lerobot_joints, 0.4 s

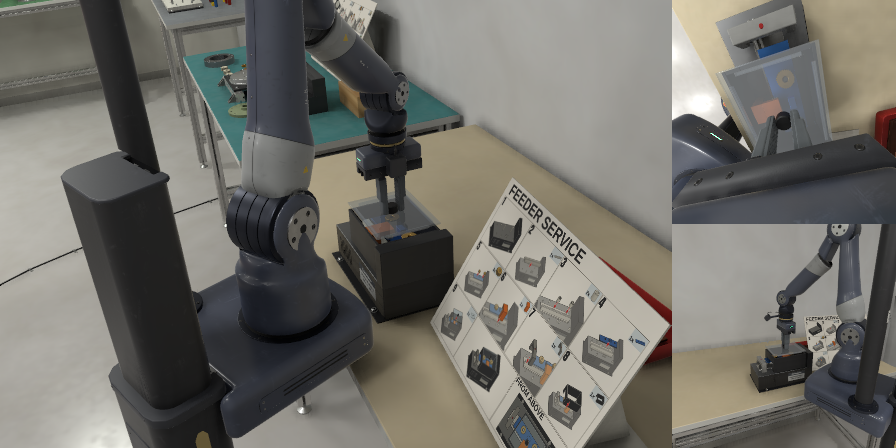R joints -10 17 116 0 47 -57, 360 55 1019, 0 0 -100, 92 -39 0, 21. Torso joints 582. Base. Camera -449 -792 1629, 54 69 -48, 75 -66 -10
{"j1.pos": -10.4, "j2.pos": 17.2, "j3.pos": 115.8, "j4.pos": -0.1, "j5.pos": 46.9, "j6.pos": -56.8, "grip.pos": 19, "t1.pos": 581.7, "forward.pos": 0.0, "left.pos": 0.0, "turn_left.pos": 0.0}

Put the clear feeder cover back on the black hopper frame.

{"j1.pos": -10.4, "j2.pos": 18.5, "j3.pos": 116.4, "j4.pos": -0.2, "j5.pos": 45.0, "j6.pos": -56.8, "grip.pos": 0, "t1.pos": 581.7, "forward.pos": 0.0, "left.pos": 0.1, "turn_left.pos": 0.0}
